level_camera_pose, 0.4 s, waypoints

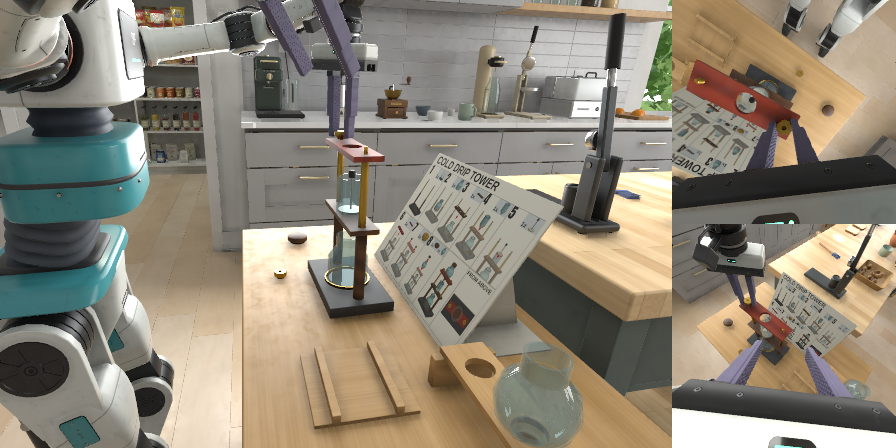R -15 -5 640, 41 79 46, 75 0 -67, 80. L 15 120 877, 0 100 1, -80 -1 60, 27. Base. Camera 448, 1 35 94, 100 -3 0
R496499410541579546575500433080 L504530469500600501420499560027 B500500500

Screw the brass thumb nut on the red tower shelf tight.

L504530469500600501495499600017
